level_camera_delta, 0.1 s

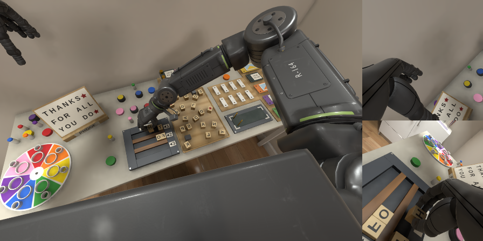R -130 527 256, -1 100 -1, -94 -1 -34, 16, tips 13 27 104, 20 55 105, 6 55 105, -8 36 47, -18 35 43. L -346 194 297, 0 100 0, 22 0 -98, 81, tips 13 10 103, 18 -89 104, 3 -90 105, -11 -90 102, -24 -88 86. Base. Head -13 61. Camera 587, 0 88 48, 100 0 0

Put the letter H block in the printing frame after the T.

R501507501495501506485t501510497i499495499m500495498r500500500l500500500 L500500500500500500500 B500500500
